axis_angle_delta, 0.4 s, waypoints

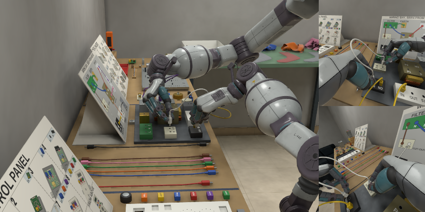R 568 -146 78, -48 54 -69, 77 64 -3, 0, tips 21 46 154, 24 73 156, 9 56 80. L 462 -98 78, 28 -45 -85, -87 -50 -2, 0, tips 21 -44 153, 24 -70 155, 9 -55 79. Base. Camera 658 1147 582, -4 -94 -34, -100 5 0

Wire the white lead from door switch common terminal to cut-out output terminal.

right position: -0.1 0.0 -0.1; rotation: -0.96 0.29 0.02 0.2; gripper: 0.0; thumb: 0.1 0.7 -0.2; index: 0.2 -0.8 -0.3; middle: 0.0 -0.1 0.3
left position: -0.1 0.0 -0.1; rotation: 0.09 0.45 -0.89 0.8; thumb: 0.3 -1.5 -0.5; index: 0.3 1.6 -0.6; middle: 0.0 0.0 0.1
base: 0.0 -0.1 0.0
